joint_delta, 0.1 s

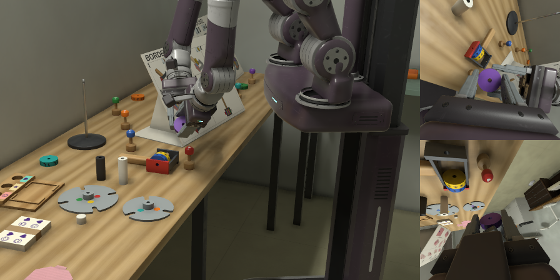R joints -13 35 18 111 83 44 30, 386 46 142, -5 69 -72, -100 3 9, 49. L joints 5 24 27 127 109 44 77, 389 70 148, 32 -63 -71, 5 -73 68, 49. Torso joints 693. Base. Camera 461 1453 643, -10 -93 -36, -100 9 2

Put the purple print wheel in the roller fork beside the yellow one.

R500500500501499501501496 L499502497497497499505519 B500500500
